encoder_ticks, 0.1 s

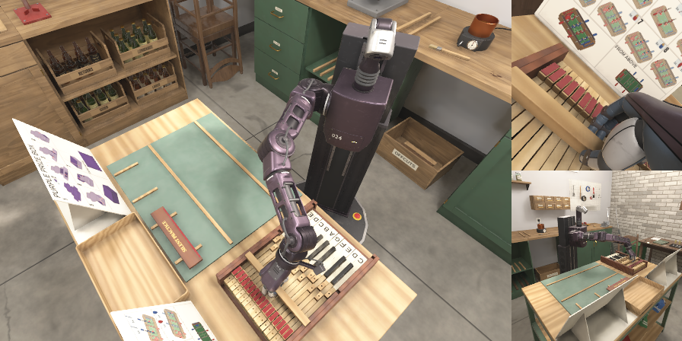R joints 97 6 -115 52 79 -66 79, 664 -38 77, -8 4 -100, 90 -43 -9, 15, tips 13 24 105, 20 52 105, 6 52 105, -8 34 49, -17 32 45. Torso joints 561. Base. Camera 948 22 967, -57 -25 -78, -41 91 0
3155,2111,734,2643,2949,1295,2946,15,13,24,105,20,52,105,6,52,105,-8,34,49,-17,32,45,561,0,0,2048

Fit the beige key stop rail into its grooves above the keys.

3166,2122,704,2715,2883,1310,3039,0,15,42,100,19,45,103,5,45,101,-8,34,49,-17,32,46,561,0,0,2048
